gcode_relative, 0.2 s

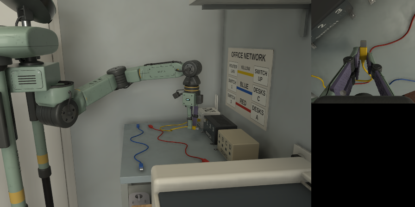R 757 92 88, 0 0 -100, -59 -81 0, 14. Base. Camera 471 -937 441, 12 96 -23, 99 -13 -2

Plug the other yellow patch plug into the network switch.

G91 G1 X8.4 Y27.0 Z0.0 A-0.1 B0.1 C7.8 S0.0
